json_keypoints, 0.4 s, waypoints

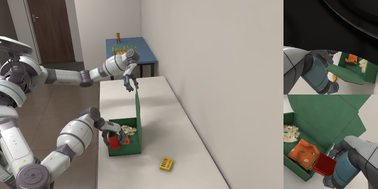R 610 -178 140, -1 0 -100, 99 12 -1, 55, tips 21 19 153, 34 94 155, 9 95 154. L 778 190 307, 28 -45 -85, 62 76 -20, 60, tips 22 -18 153, 33 -98 155, 9 -98 154. Base. Camera 636 -1301 1041, 12 88 -47, 99 -15 -3
{"right": {"points": [611.4, -178.8, 260.0, 572.9, -182.7, 140.4, 647.2, -174.0, 139.6], "thumb": [21.2, 19.3, 152.9], "index": [33.5, 94.3, 154.6], "middle": [8.7, 94.8, 154.0]}, "left": {"points": [744.9, 243.5, 408.7, 803.1, 220.2, 298.8, 753.7, 159.1, 314.8], "thumb": [21.6, -17.7, 153.4], "index": [33.3, -98.2, 154.8], "middle": [8.8, -98.5, 154.4]}, "base": [0.0, 0.0, 0.000]}

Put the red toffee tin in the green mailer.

{"right": {"points": [645.0, -84.8, 250.7, 611.8, -84.2, 131.5, 672.1, -85.8, 129.9], "thumb": [22.3, 35.1, 150.9], "index": [33.4, 85.5, 153.3], "middle": [8.3, 86.9, 152.1]}, "left": {"points": [743.5, 243.1, 406.9, 801.3, 220.4, 296.7, 752.9, 158.8, 313.0], "thumb": [21.7, -17.5, 153.4], "index": [33.3, -96.8, 154.8], "middle": [8.8, -98.8, 154.4]}, "base": [-0.1, 0.1, 0.000]}
